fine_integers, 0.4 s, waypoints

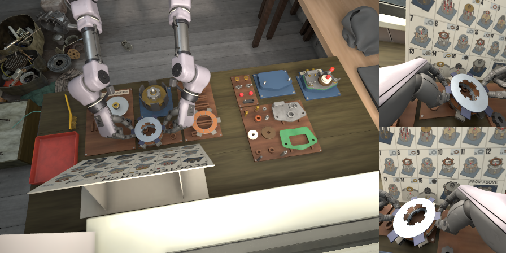R 504 -89 51, 1 58 -81, 98 -17 -11, 6, tips 14 31 124, 22 60 125, 5 45 63, -12 43 56, -28 41 51. L 503 49 50, 2 -71 -70, -98 -16 14, 6, tips 15 -32 124, 22 -60 125, 5 -45 63, -12 -43 55, -28 -40 51. Base. Camera 863 85 814, -41 6 -91, 15 99 0
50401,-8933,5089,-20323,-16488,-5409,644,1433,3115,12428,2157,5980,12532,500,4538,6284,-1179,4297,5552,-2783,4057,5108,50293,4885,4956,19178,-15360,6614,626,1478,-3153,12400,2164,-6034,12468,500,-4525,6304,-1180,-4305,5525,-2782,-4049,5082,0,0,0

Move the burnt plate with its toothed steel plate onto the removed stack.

50411,-8986,3267,-20349,-16493,-5419,0,1817,4855,11907,2074,4381,11914,500,4546,6286,-1168,4301,5544,-2764,4067,5109,50277,4862,3104,19368,-15503,6459,0,1773,-4757,11899,2073,-4536,11893,500,-4533,6305,-1164,-4261,5563,-2763,-4060,5084,-8,20,0
